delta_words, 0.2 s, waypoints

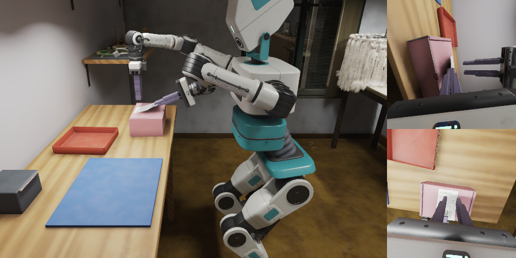R -251 402 1280, 0 100 0, -3 0 100, 29. L -165 432 1268, -93 37 -3, -37 -93 -1, 0. Base. Camera 1351, 0 40 91, 100 0 0

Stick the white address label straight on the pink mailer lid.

R right 1 down 27 near 12 tipaway 0 L right 4 down 11 tipaway 0
